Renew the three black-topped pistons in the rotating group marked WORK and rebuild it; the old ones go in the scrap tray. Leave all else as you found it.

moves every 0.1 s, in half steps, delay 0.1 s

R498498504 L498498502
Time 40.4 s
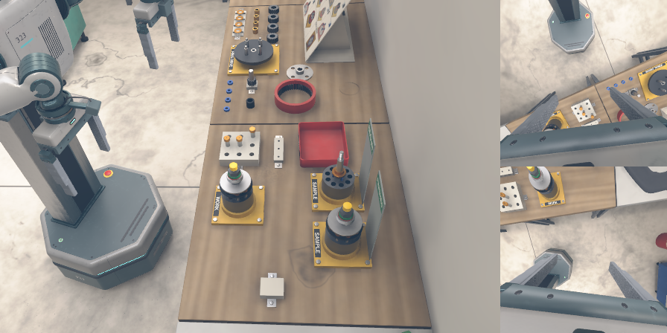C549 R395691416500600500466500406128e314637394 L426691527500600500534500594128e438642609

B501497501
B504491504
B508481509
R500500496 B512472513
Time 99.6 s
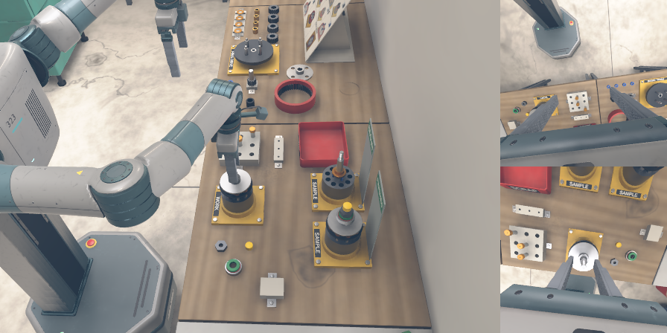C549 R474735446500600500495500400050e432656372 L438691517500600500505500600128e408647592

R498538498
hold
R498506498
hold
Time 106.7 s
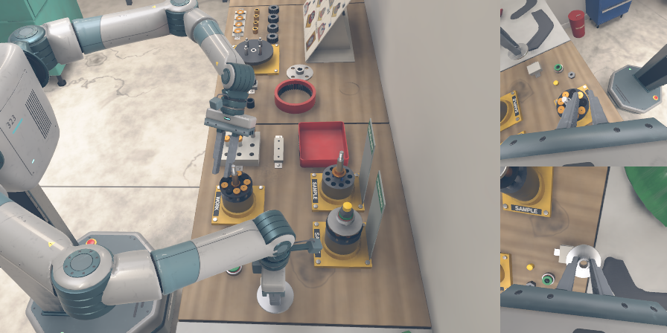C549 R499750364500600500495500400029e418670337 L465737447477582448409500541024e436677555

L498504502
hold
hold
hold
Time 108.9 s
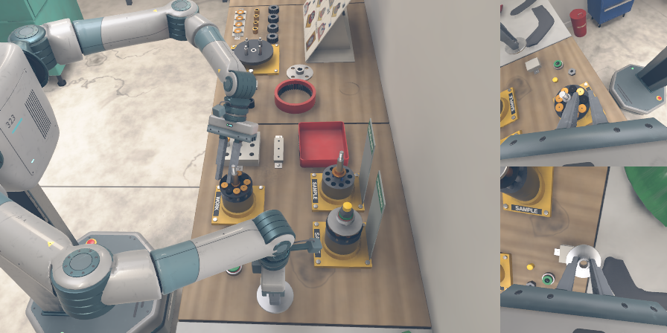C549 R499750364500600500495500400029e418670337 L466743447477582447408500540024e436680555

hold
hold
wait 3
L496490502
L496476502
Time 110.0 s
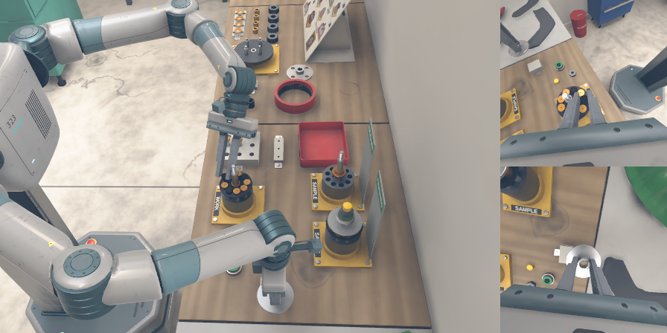C549 R499750364500600500495500400029e418670337 L466738447477582447408500539019e436678556

L498394502
L496384500e501436492
L496380500
L502382504500500500500
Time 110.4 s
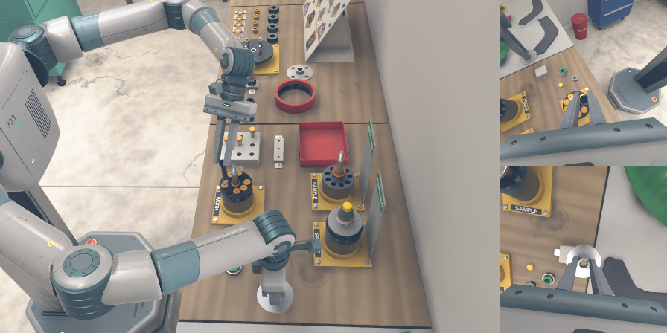C549 R499750364500600500495500400029e418670337 L466723447478582447408500539019e436670556

L526402521500490500500
L559428542500480500500
L585458561500470500500
L602482572500464500500
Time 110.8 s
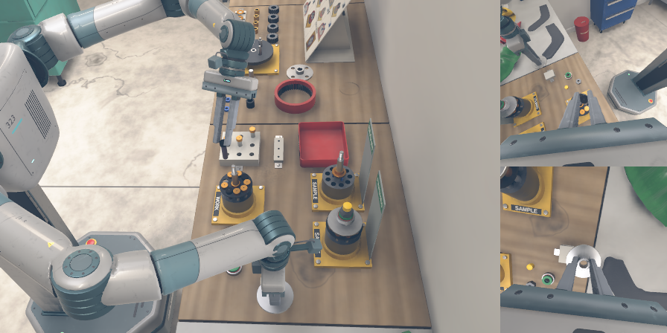C549 R499750364500600500495500400029e418670337 L470706450480582446406500535019e435660556

L607500575500458500500
L609510577500454500500
L607518575500452498500e492504519
L607522575500450498500
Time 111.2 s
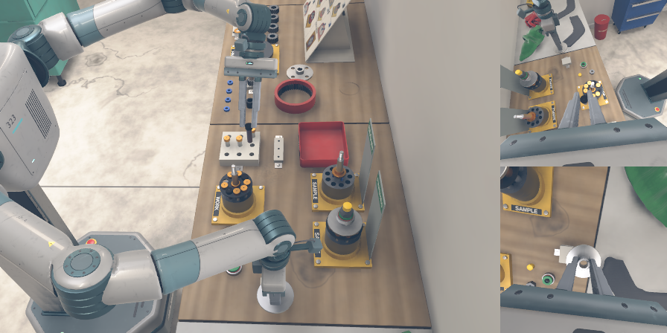C549 R499750364500600500495500400029e418670337 L488705461492582443401499514019e433660560

L606526573500448498500
L606528573500448498500
L604536571500448498500
L602540572502448500500
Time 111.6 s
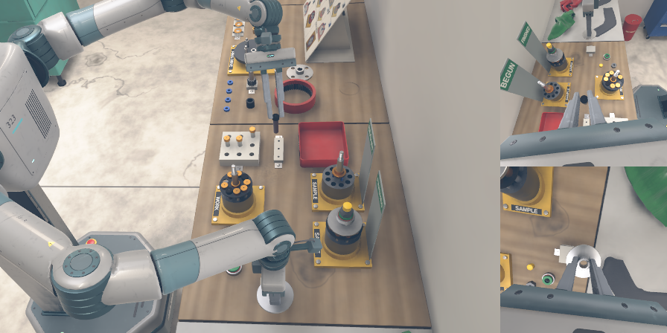C549 R499750364500600500495500400029e418670337 L506709473509582443401499484019e432661563

L600546570502448500500
L600550570502448500500
L598556566500448498500
L593564562500450498500
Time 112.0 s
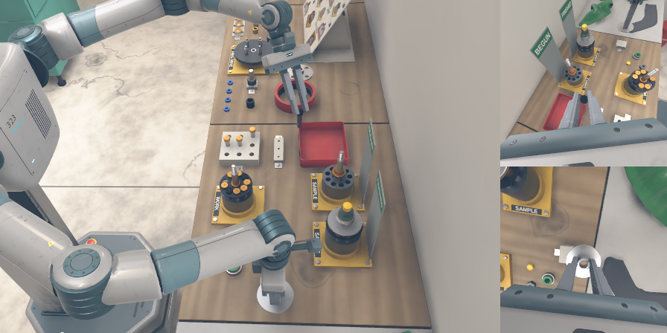C549 R499750364500600500495500400029e418670337 L524717485524582449410499456019e433664562

L585576559500454498500
L578586554502458498500
L561600542502462498500
L543606530502468498500
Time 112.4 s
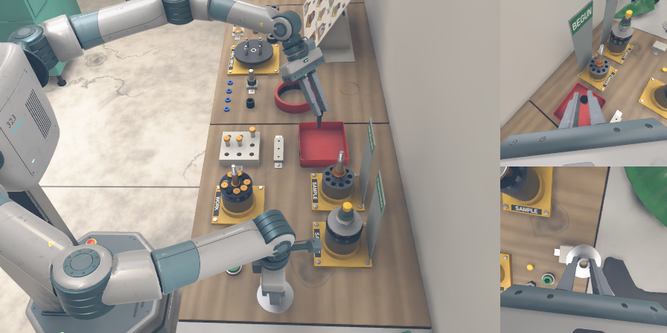C549 R499750364500600500495500400029e418670337 L540729495538582457425499433019e435670558

L522598518500478498500e513550470
L509582507
L500566502
L496554500
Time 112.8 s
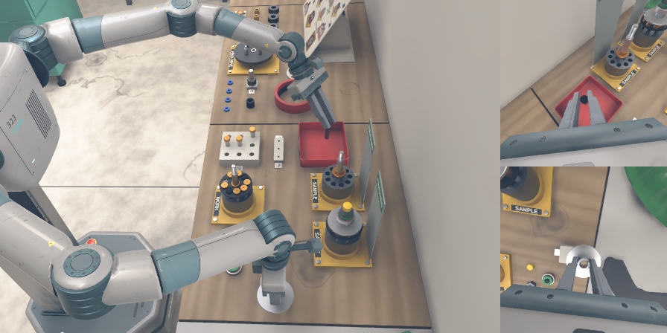C549 R499750364500600500495500400029e418670337 L546746499544582463436500423019e437677554

L494544499
L496530498
hold
L496504500
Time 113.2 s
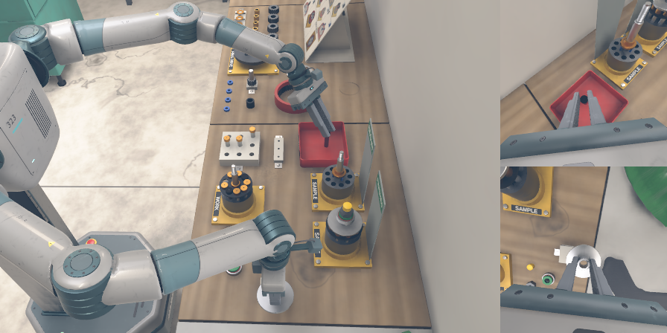C549 R499750364500600500495500400029e418670337 L546755499544582463436500423019e437682553

hold
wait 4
L496498498
hold
hold
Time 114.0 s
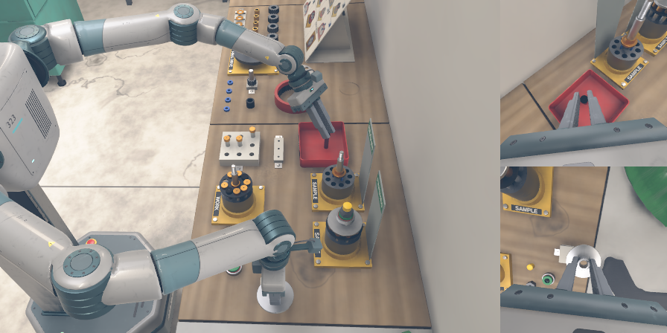C549 R499750364500600500495500400029e418670337 L546755499544582463436500423019e437683553

L496498500500500500511
hold
L496498500
hold
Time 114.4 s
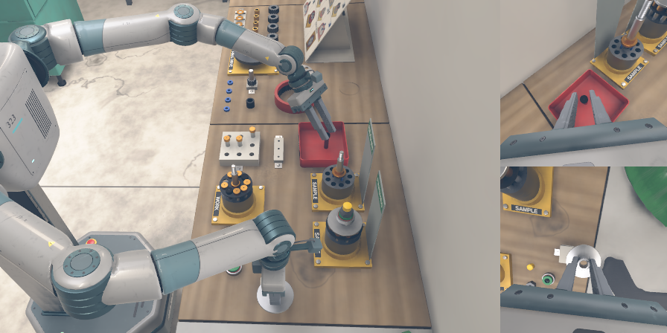C549 R499750364500600500495500400029e418670337 L546756499544582463436500423030e437683552

L494488501
L496470500
L482446504500502500500
L456426507500508500500
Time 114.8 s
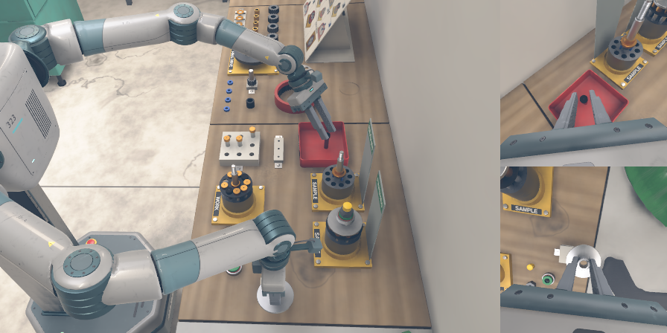C549 R499750364500600500495500400029e418670337 L546754499544582463436500423030e437682553

L423422512500514500500
L393430517500520500500
L375448517500524500500
L365466518500526502500
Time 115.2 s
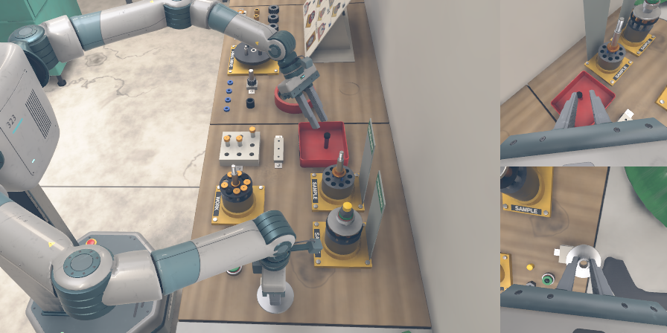C549 R499750364500600500495500400029e418670337 L537743500542582461432500427030e432673565

L361478519500528502500e436486593
R498496500 L359488519498530502500e433488588
L359496519498530502500e432498582
L357506519498528502500
